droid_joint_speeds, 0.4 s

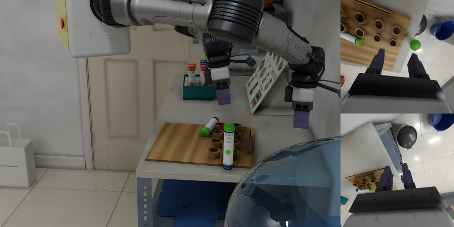R joints 96 68 -121 98 89 -65 66, 480 -450 1072, 1 0 -100, -58 -81 0, 26. L joints 72 -11 -95 91 62 -88 81, 363 -203 1079, 16 -6 -99, -38 -93 -1, 58. Torso joints 522. Base. Camera -248 -1475 1528, 31 89 -34, 95 -33 0

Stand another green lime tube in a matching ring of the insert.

[0.00, 0.00, 0.00, 0.00, 0.00, 0.00, 0.00, 0.73, -0.10, -0.34, -0.06, -0.46, -0.06, 0.09, -0.08, 0.35, 0.000, 0.000, 0.000, 0.000]
